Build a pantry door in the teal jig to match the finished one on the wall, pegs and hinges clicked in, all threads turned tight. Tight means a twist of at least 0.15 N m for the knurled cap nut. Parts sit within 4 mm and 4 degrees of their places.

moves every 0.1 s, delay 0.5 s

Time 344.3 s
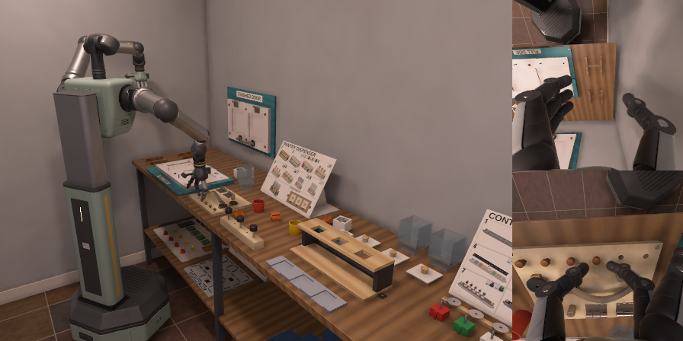C519 R433688708500600500442500582026t500478645i523603629m500521647r477603629e410571654 L320585887500600500456500590076t500548645i523454647m500454646r477454647e261509838

R499501499m500501500
Rm500499500
Rt500504500m500495500
Rm500496500
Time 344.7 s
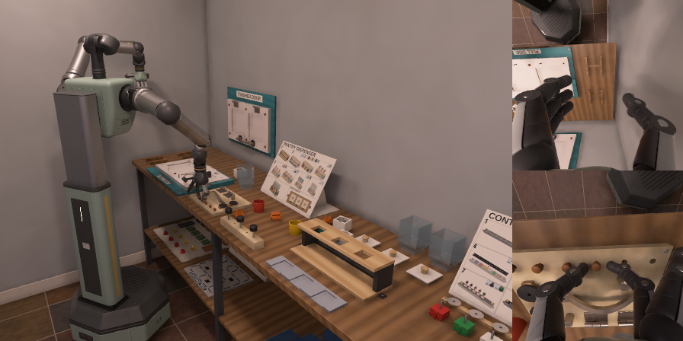C519 R433691708501600500442500582026t500478644i523603629m500521646r477603629e411573654 L320585887500600500456500590076t500548645i523454647m500454646r477454647e261509838

Rm500495500
Rt500504500m500495500
hold
Rt500504500m500496500
Rt500504500m500496500
Rt500504500m500496500
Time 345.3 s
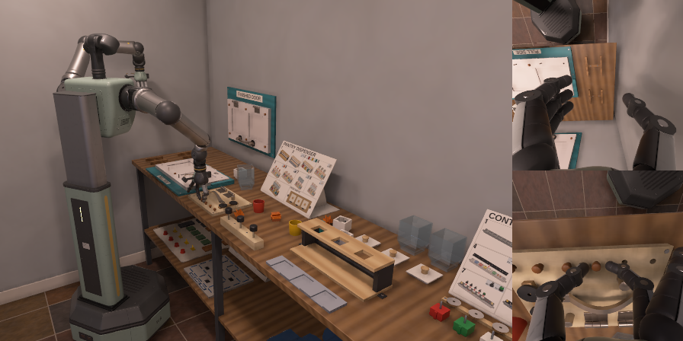C519 R433691708501600500442500582022t500479644i523603629m500518646r477603629e411573654 L320585887500600500456500590076t500548645i523454647m500454646r477454647e261509838

Rt500504500m500496500
Rt500505500m500501500
Rt500501499m500498499
Rt500505498i500498502m500492497r500497502
